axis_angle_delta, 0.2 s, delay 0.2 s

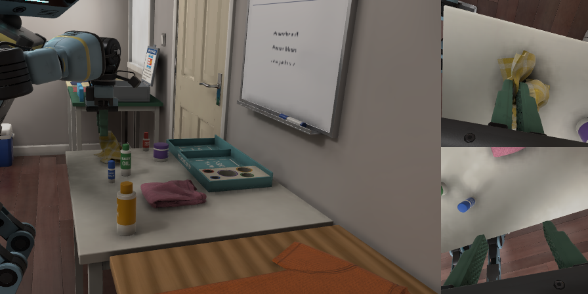R 397 -318 981, 0 1 -100, 0 -100 -1, 70. L 394 92 877, 1 -1 -100, 99 12 0, 7. Base. Camera 390 -1451 1248, 28 92 -26, 96 -27 7

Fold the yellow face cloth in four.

right position: 0.0 0.0 0.0
left position: -0.1 1.8 -3.1; gripper: 0.6
base: 0.0 0.0 0.0
